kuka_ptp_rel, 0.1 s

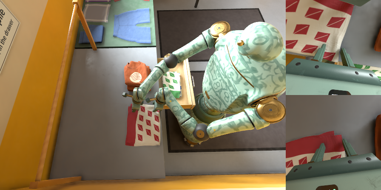R joints 68 3 -58 48 68 -96 -95, 637 -84 823, 22 -4 -97, -30 -95 -3, 56. L joints 64 3 -77 79 75 -105 87, 500 -44 823, 24 -3 -97, -30 -95 -4, 48. Torso joints 312. Base. Camera 674 317 1896, -10 -40 -91, -96 27 -1

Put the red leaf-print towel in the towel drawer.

R: PTP_REL {A1 -0.14, A2 0.17, A3 0.00, A4 0.16, A5 -0.03, A6 0.07, A7 -0.06}
R: GRIP(62.1)
L: PTP_REL {A1 -0.11, A2 -0.14, A3 -0.06, A4 -0.31, A5 -0.26, A6 0.28, A7 -0.20}
